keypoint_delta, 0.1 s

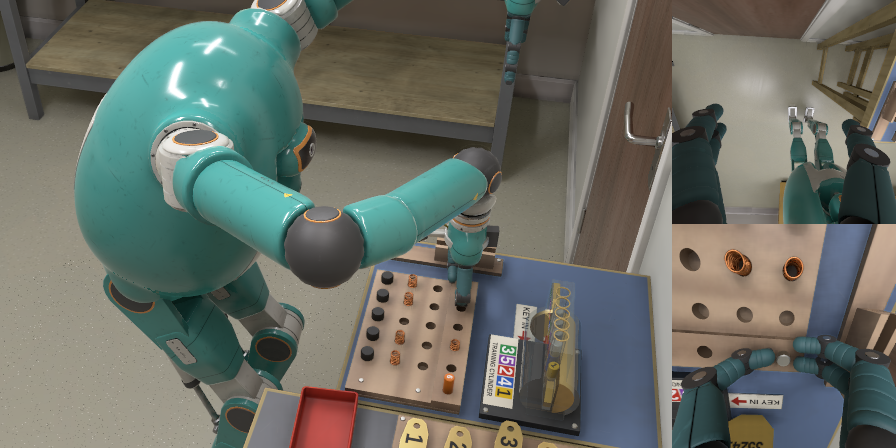R 198 968 979, 1 100 3, 8 -3 100, 18, tips 0 -18 129, 12 17 130, -12 17 131. L 315 771 1367, 0 100 0, -22 0 -98, 126, tips 0 75 145, 12 -74 147, -12 -74 147. Base. Camera 974, 0 65 76, 100 0 0

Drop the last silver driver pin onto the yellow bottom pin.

R501498500500500504500500496t500502501i500498500m500498500 L500500500
